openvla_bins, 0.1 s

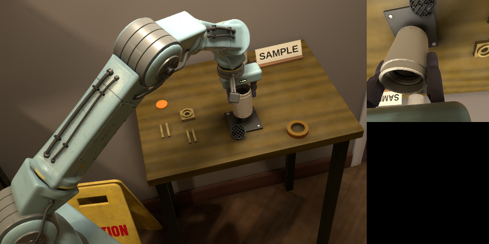R 132 -66 1185, 12 69 71, -96 25 -8, 53. Camera 922, -13 -69 -71

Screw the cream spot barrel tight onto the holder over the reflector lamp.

129 125 131 132 158 158 155
